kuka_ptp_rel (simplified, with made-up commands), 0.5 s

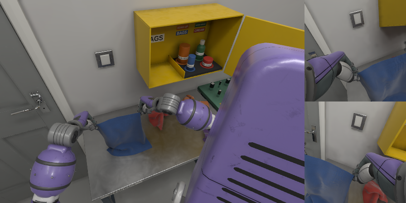R joints 85 32 -52 107 38 -75 63, 597 -40 220, 16 34 -93, 99 1 17, 0, tips 12 45 123, 21 48 125, 3 52 127, -12 47 122. L joints 68 39 -22 107 46 -77 37, 597 179 221, 16 -34 -93, -99 1 -17, 0, tips 15 -39 126, 22 -53 127, 3 -49 126, -13 -47 122. Torso joints 429. Base. Camera 89 118 824, 65 -28 -70, -38 -92 2

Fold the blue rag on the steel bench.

R: PTP_REL {A1 -0.56, A2 -2.62, A3 -2.32, A4 -10.67, A5 -1.73, A6 9.15, A7 -3.81}
L: PTP_REL {A1 1.03, A2 -3.99, A3 -2.36, A4 -10.85, A5 -2.34, A6 7.31, A7 -5.16}
SET_torso({t1 -1.0})
